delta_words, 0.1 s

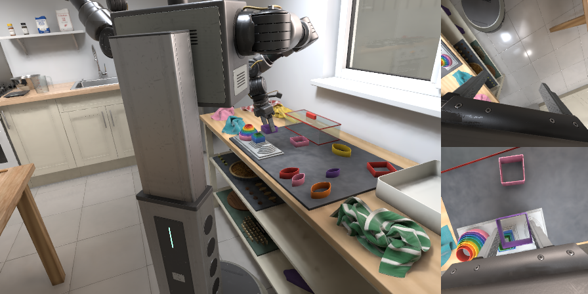R 193 465 1241, 26 96 9, 32 0 -95, 59. L -455 90 1395, 0 100 0, -92 0 39, 110. Base. Camera 589, -3 40 91, 100 8 0

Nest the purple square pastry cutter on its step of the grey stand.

R left 39 down 2 away 18 ccw 1 close 6 L right 0 tipaway 0 B500500500
